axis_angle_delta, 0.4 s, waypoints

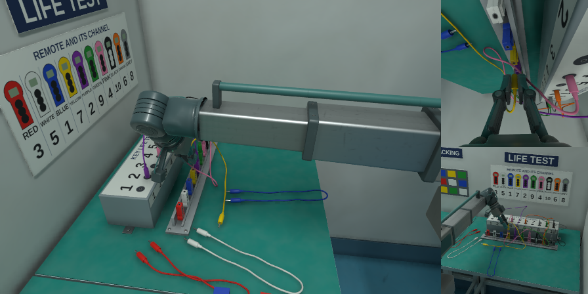R 231 768 107, 57 -10 -82, 17 98 -1, 10. Base. Camera -385 571 538, 83 15 -53, 16 -99 -4

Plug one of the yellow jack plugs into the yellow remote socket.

position: 0.0 0.0 -0.7; rotation: 0.29 0.69 0.67 0.2; gripper: 0.0
base: 0.0 0.0 0.0
